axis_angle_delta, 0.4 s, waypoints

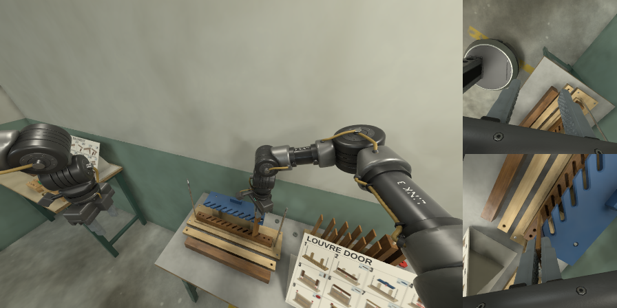R 527 -163 253, 0 1 -100, 95 31 0, 6. L 460 350 385, 0 0 -100, 100 -9 0, 52. Base. Camera 138 -10 837, 82 -9 -56, -11 -99 0

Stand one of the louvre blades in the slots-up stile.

right position: 0.4 -1.2 -1.3; rotation: -1.00 0.02 0.04 0.3; gripper: 0.0
left position: 0.0 0.0 0.0
base: 0.0 0.0 0.0
